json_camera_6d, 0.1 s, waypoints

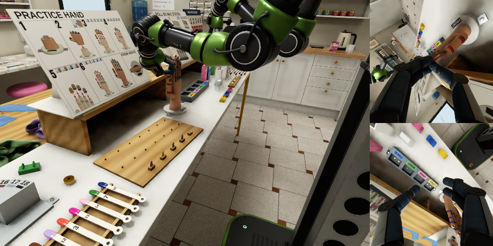R 142 -380 1089, -4 89 46, 43 43 -79, 45, tips 0 -31 146, 12 31 147, -12 31 147. L -63 -213 893, 47 17 86, -77 56 31, 0, tips 0 3 144, 12 -5 146, -12 -5 146. Base. Camera 433, 4 -89 -46
{"right": {"position": [0.142, -0.380, 1.089], "rotation": [0.903, -0.167, 0.396, 0.428, 0.432, -0.794], "gripper": 0.045, "thumb": [0.000, -0.031, 0.146], "index": [0.012, 0.031, 0.147], "middle": [-0.012, 0.031, 0.147]}, "left": {"position": [-0.063, -0.213, 0.893], "rotation": [0.426, 0.814, -0.396, -0.771, 0.555, 0.312], "gripper": 0.000, "thumb": [0.000, 0.003, 0.144], "index": [0.012, -0.005, 0.146], "middle": [-0.012, -0.005, 0.146]}, "base": [0.000, 0.000, 0.000]}

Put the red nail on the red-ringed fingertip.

{"right": {"position": [0.142, -0.381, 1.089], "rotation": [0.903, -0.167, 0.396, 0.428, 0.432, -0.794], "gripper": 0.044, "thumb": [0.000, -0.031, 0.146], "index": [0.012, 0.030, 0.147], "middle": [-0.012, 0.030, 0.147]}, "left": {"position": [-0.063, -0.208, 0.893], "rotation": [0.429, 0.811, -0.398, -0.773, 0.558, 0.303], "gripper": 0.000, "thumb": [0.000, -0.002, 0.141], "index": [0.012, -0.001, 0.144], "middle": [-0.012, -0.001, 0.143]}, "base": [0.000, 0.000, 0.000]}
